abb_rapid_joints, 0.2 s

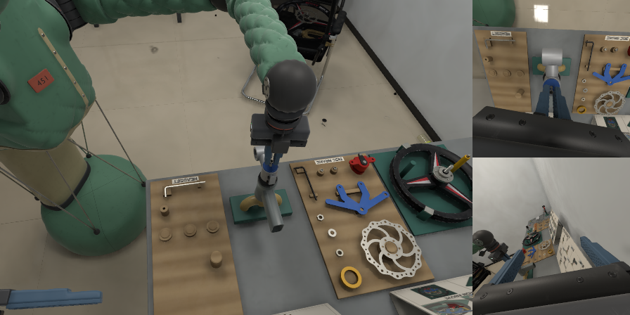R joints 141 -8 111 112 -64 -97 73, 699 -599 448, 91 33 -23, 30 -94 -16, 110. L joints 103 8 -88 75 -80 97 171, 831 -163 237, 0 0 -100, 97 23 0, 9. Torso joints 505. Base. Camera 816 -568 772, -10 58 -81, 97 23 5
T_ROB_R: MoveAbsJ [141.1,-7.9,110.7,111.8,-64.5,-97.1,72.9], vmax, fine, tool0;
T_ROB_R: g_MoveTo 110.0;
T_ROB_L: MoveAbsJ [102.6,8.3,-87.7,75.2,-79.6,96.7,171.0], vmax, fine, tool0;
T_ROB_L: g_MoveTo 8.8;
Set_torso [505.3];
Set_base [0.0,0.0,0.0];

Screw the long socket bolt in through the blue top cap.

T_ROB_L: MoveAbsJ [102.2,8.3,-87.9,75.4,-79.9,96.3,171.1], vmax, fine, tool0;
T_ROB_L: g_MoveTo 0.2;
